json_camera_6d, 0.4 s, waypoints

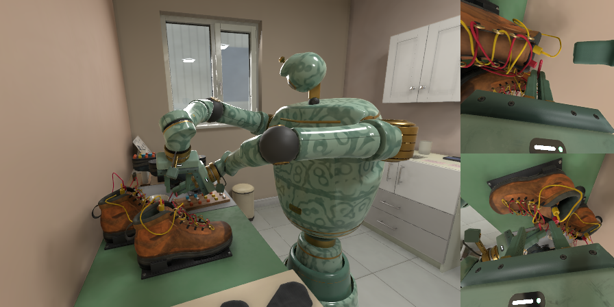R -161 103 642, -14 80 58, -95 5 -31, 47. L -182 129 717, -88 45 -17, -34 -84 -43, 4. Base. Camera 1280, -3 -97 -22
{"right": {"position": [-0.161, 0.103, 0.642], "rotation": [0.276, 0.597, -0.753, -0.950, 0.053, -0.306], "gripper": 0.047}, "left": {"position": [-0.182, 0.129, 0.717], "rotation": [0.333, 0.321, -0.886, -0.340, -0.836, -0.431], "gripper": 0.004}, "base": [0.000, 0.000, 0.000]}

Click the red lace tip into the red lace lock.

{"right": {"position": [-0.148, 0.078, 0.613], "rotation": [0.276, 0.602, -0.750, -0.950, 0.053, -0.307], "gripper": 0.050}, "left": {"position": [-0.185, 0.126, 0.713], "rotation": [0.356, 0.673, -0.649, -0.115, -0.657, -0.745], "gripper": 0.000}, "base": [0.000, 0.000, 0.000]}
